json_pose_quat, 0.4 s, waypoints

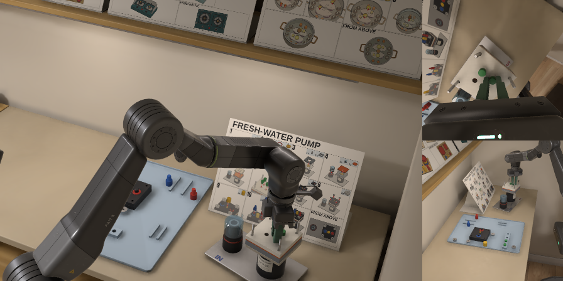R 445 -480 160, 0 0 -100, -94 -33 0, 15. Base. Camera -711 -540 1219, 81 17 -56, 23 -97 4
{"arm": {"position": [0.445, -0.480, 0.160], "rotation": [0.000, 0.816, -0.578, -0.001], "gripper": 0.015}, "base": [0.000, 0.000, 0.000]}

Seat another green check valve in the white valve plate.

{"arm": {"position": [0.445, -0.481, 0.163], "gripper": 0.026}}
